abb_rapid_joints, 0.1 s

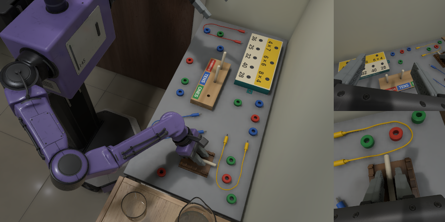R joints 76 39 84 98 20 75 54, 611 -134 27, 60 -1 -80, -1 -100 0, 25. L joints 151 104 54 139 56 69 -4, 482 302 334, 84 -25 -48, -38 -91 -18, 94. Torso joints 721. Camera 629 -547 974, -19 49 -85, 93 38 1
T_ROB_R: MoveAbsJ [76.3,38.7,83.8,98.4,19.6,74.6,54.4], vmax, fine, tool0;
T_ROB_R: g_MoveTo 25.5;
T_ROB_L: MoveAbsJ [151.1,103.7,54.1,138.7,56.1,69.3,-4.4], vmax, fine, tool0;
T_ROB_L: g_MoveTo 94.0;
Set_torso [720.8];

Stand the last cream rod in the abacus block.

T_ROB_R: MoveAbsJ [76.1,38.5,83.7,98.1,19.4,74.5,54.6], vmax, fine, tool0;
T_ROB_R: g_MoveTo 25.8;
